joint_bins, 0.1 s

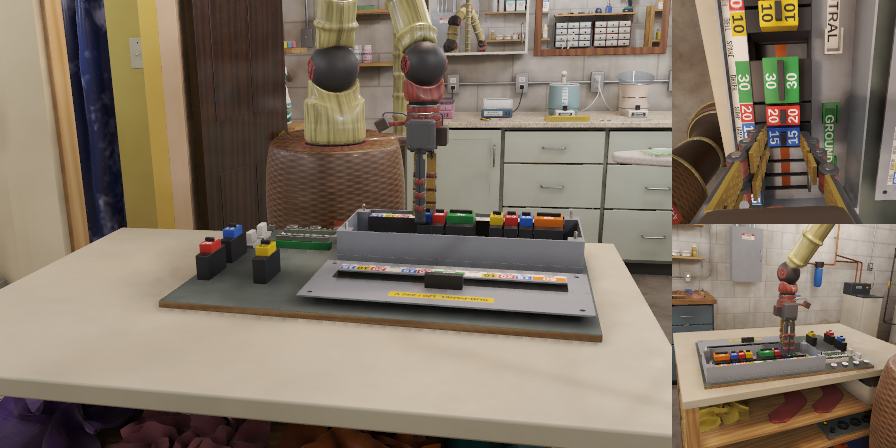R joints -11 15 34 96 -1 36 -56, 550 102 90, -1 -1 -100, 92 -38 0, 40. Torso joints 277. Camera 1852 -234 410, -96 12 -25, 13 99 -3

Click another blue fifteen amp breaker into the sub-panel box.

128 128 128 128 128 128 128 95 128
